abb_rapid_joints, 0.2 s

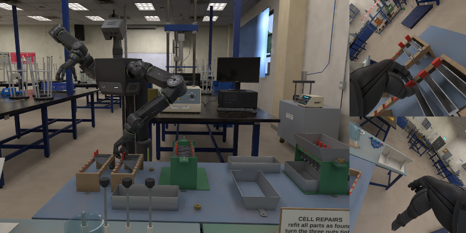R joints 143 23 -115 127 -89 66 -80, 410 -25 496, 0 0 -100, 100 0 0, 81, tips 13 -10 103, 18 89 104, 3 90 105, -11 90 102, -24 88 86. L joints 32 77 -73 107 85 -31 -39, 362 321 112, -7 12 -99, -52 85 14, 19, tips 13 -23 105, 20 -55 106, 6 -55 106, -8 -33 55, -18 -33 50. Torso joints 912. Base. Camera 1379 1298 562, -83 -53 -17, -54 84 1
T_ROB_R: MoveAbsJ [143.3,23.2,-115.4,126.9,-88.9,66.1,-79.9], vmax, fine, tool0;
T_ROB_R: g_MoveTo 80.6;
T_ROB_R: Set_thumb [12.5,-10.3,103.3];
T_ROB_R: Set_index [17.7,89.0,104.3];
T_ROB_R: Set_middle [3.3,89.6,105.3];
T_ROB_R: Set_ring [-10.5,89.9,102.2];
T_ROB_R: Set_little [-23.7,87.8,85.8];
T_ROB_L: MoveAbsJ [31.5,77.0,-72.8,106.7,84.8,-30.7,-38.6], vmax, fine, tool0;
T_ROB_L: g_MoveTo 18.8;
T_ROB_L: Set_thumb [13.3,-23.5,105.0];
T_ROB_L: Set_index [19.9,-54.7,105.6];
T_ROB_L: Set_middle [5.8,-55.0,105.7];
T_ROB_L: Set_ring [-8.0,-33.3,55.2];
T_ROB_L: Set_little [-18.0,-33.1,50.0];
Set_torso [911.7];
Set_base [0.0,0.0,0.0];

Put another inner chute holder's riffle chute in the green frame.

T_ROB_L: MoveAbsJ [31.5,76.9,-72.8,106.6,84.8,-30.7,-38.7], vmax, fine, tool0;
T_ROB_L: g_MoveTo 15.6;
T_ROB_L: Set_thumb [12.7,-27.0,105.0];
T_ROB_L: Set_index [19.9,-51.8,105.6];
T_ROB_L: Set_middle [5.3,-52.0,105.7];
T_ROB_L: Set_ring [-8.1,-33.5,54.6];
T_ROB_L: Set_little [-17.9,-33.1,50.1];
